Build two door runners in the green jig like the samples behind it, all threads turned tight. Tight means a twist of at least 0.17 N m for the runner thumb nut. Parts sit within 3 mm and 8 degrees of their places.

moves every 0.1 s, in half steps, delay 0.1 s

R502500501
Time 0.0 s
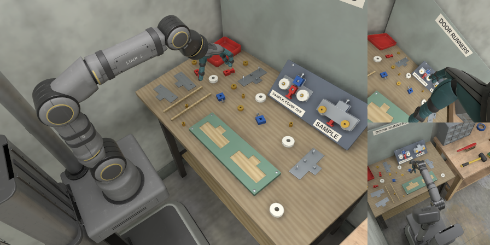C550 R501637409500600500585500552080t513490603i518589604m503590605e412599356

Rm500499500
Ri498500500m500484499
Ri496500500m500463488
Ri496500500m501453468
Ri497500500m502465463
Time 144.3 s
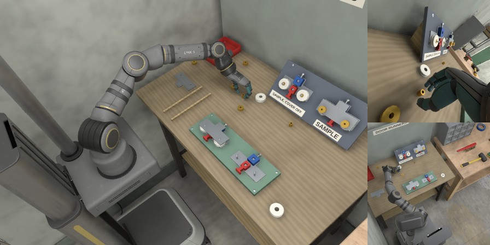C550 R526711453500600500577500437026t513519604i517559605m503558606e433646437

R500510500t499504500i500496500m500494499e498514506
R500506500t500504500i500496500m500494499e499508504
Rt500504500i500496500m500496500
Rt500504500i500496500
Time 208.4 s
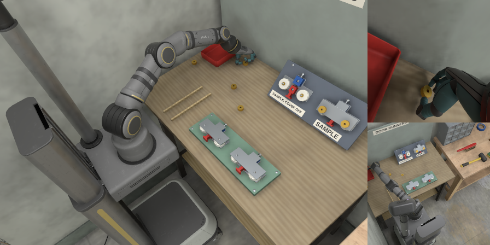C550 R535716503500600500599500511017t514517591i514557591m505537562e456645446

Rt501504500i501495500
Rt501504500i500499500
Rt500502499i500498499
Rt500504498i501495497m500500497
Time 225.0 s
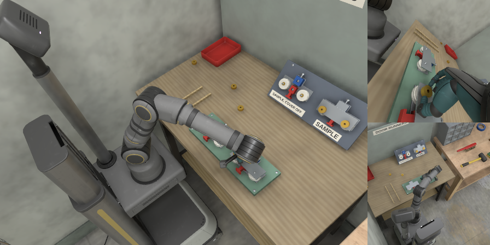C550 R512707378500600500484500599016t514519591i514560592m505537563e452645390

hold
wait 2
Rt500504500i500496500
Rt500505500i500495500
R500500500499508502500i500495500
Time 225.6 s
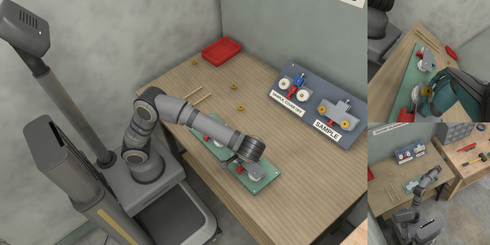C550 R512707378500600500483500599013t514521591i514558592m505537563e452645390

R500500500499522502500t500501500i500499500
R500500500500550500500t501507497i502491496m500500499
R500502500500578500500t502516492i504483490m500500497
R500502500500604500500t503522487i505479485
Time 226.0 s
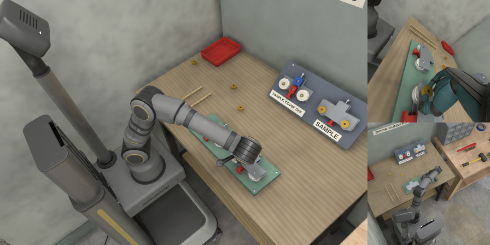C550 R512707378500600500499500600009t514523591i515555592m505537562e450644390

R500502500500624500500t503521489i505480487m500500497
R498502499500634500500i505479487m500500497
R498502499500638500500t502520490i504480489
R497502501500638500500t502518490i504481489m500500497
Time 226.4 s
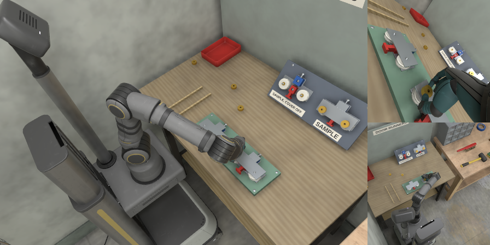C550 R512707378500600499563501577009t515524591i514555592m505537558e434639390

R497502501501636498500t502516492i504483491
R499502502501630498500t502515493i503484492m500500498
R499502502501624498500t501514493m500500498
R499502502499618497500i503485492m500500498
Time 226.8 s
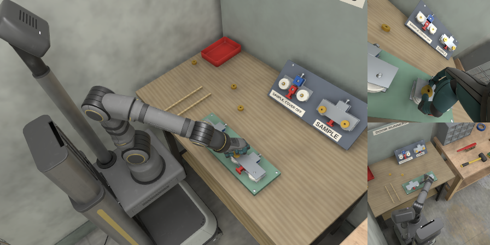C550 R512707378499600500599501511009t515524591i515555592m505537555e415638390

R499502504499616497500t501513494i501485493
R501504504498618499500i501486493m500501498
R499504502500626500500
R501504503500634500500t502512494
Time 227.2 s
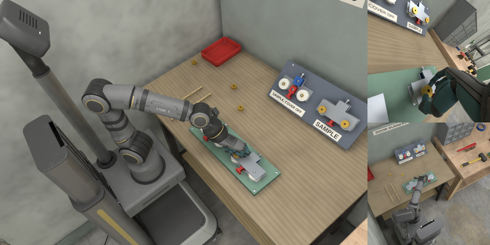C550 R511707378499600501585501447009t513524591i516555592m505537553e413638398

R501504503498638499500
R501502503497640501500
R501502503497642501500t502513494i501485493
R503502503497642501500e633524432
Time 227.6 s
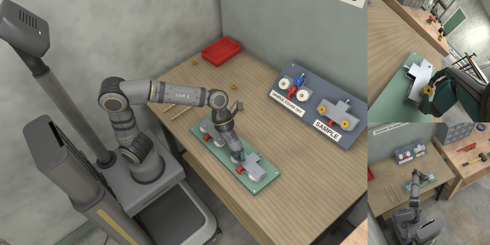C550 R511707378500600501524501403010t514524590i516555591m505538552e425638397

R501502503497642501500
R501502503497636501500
R501502503499616502500
R502502501499590502500
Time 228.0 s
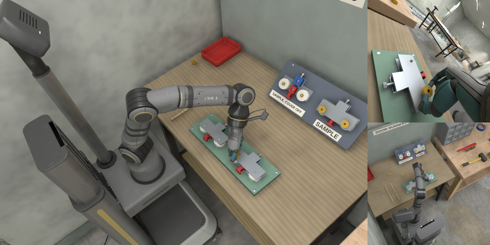C550 R511707378501600500448501415010t514524591i514555592m505538552e446642387

R502502501499556502500t502512494i503487493
hold
Rt502512495i502487494
hold
